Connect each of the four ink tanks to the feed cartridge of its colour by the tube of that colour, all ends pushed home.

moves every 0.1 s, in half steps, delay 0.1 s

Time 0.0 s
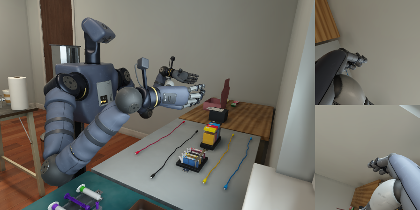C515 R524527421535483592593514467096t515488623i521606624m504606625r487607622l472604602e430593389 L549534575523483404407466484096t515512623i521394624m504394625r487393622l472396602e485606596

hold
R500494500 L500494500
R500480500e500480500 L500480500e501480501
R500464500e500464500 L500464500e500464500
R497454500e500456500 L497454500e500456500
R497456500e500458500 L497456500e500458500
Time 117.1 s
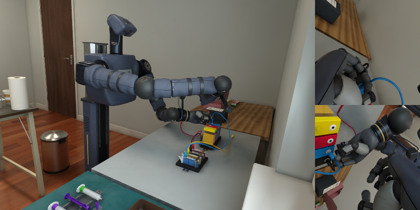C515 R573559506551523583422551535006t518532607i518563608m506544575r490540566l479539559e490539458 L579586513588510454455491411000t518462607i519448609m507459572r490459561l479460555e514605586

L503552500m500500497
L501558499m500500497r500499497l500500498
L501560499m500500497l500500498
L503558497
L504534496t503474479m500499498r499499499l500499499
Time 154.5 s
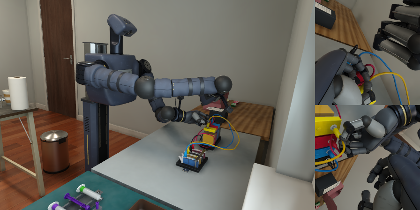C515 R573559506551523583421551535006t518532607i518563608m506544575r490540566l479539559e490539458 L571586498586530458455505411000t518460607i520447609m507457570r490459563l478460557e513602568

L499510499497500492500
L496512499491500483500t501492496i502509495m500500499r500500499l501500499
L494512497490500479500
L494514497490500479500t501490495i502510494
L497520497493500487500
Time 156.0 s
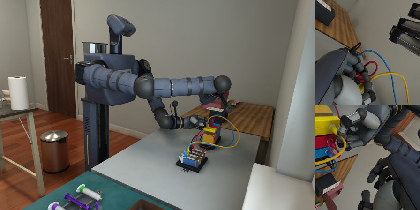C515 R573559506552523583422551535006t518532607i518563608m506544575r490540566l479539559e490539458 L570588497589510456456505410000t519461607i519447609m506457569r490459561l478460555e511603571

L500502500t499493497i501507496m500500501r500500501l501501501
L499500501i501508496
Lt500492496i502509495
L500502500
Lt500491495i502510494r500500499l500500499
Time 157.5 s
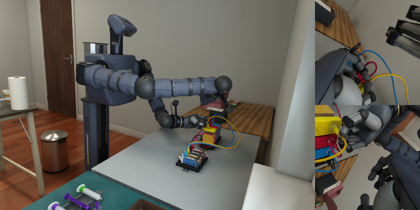C515 R573559506551523583421551535017t517524607i517569608m506544575r490540566l479539559e490539458 L570588497589513457456505410002t518465607i519441607m506457571r490460563l479461557e512603571

Lt499511499i498489500r500500502l500500502
Li499496500r500500502l500500501
hold
R500498500 L499500501r500499501
R496486496 L487496507
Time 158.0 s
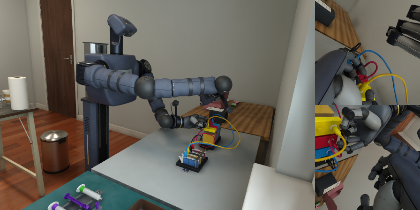C515 R573559506551523583421551535017t517524606i517570608m506544575r490540566l479539559e490539458 L570588497589512457456505410018t517476606i517430608m506457574r490461566l479461559e512603571

R487468490 L472488515
R466456472 L465462522503500503500
R444454454 L468432527506500508500e482508499
R427460440 L470418543507500513500e482508499
R417468433 L467422563509500514500e472512503
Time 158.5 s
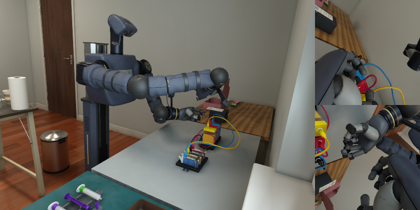C515 R563549497552523582422551535017t517524606i517570608m506544575r490540566l479539559e481537444 L562575504588519457455506411018t517476606i517430608m506457574r490460566l479461559e508605572

R418476435 L470444577510498515500e471516513
R426482442 L476466580510498515500e459520513
R437490450 L484486571509498514500e461520518
R448494458 L488500558509498514500e464516518
R463494469 L494510538507498513500e475510512
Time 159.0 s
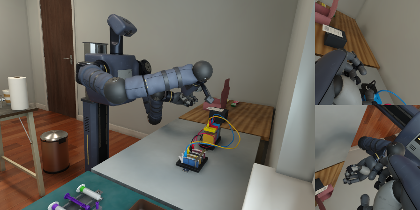C515 R545545482552523582422551535017t517524606i517570608m506544575r490540566l479539559e466538431 L556567522585534459454507411018t517476606i517430608m506457574r490460566l479461559e500609575

R474496481 L496514521506500511500
R487500490 L499510510
R496500496
hold
hold
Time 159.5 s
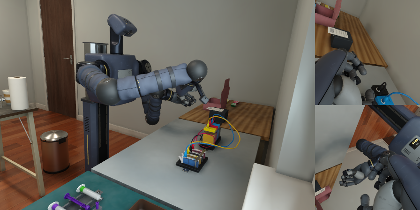C515 R540544479551523583421551535017t517524606i517570608m506544575r490540566l479539559e460539427 L555570526582541460454507412018t517476606i517430608m506457574r490460566l479461559e497611577

hold
hold
hold
hold
hold
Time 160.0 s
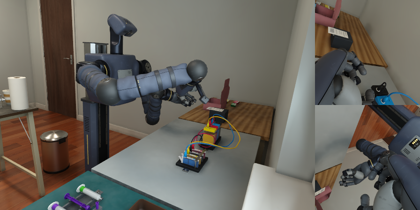C515 R540544479551523583421551535017t517524606i517570608m506544575r490540566l479539559e460539427 L555570526582541460454507412018t517476606i517430608m506457574r490460566l479461559e497611577

hold
hold
hold
hold
hold
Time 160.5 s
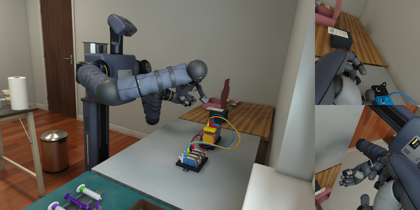C515 R540544479551523583421551535017t517524606i517570608m506544575r490540566l479539559e460539427 L555570526582541460454507412018t517476606i517430608m506457574r490460566l479461559e497611577

done
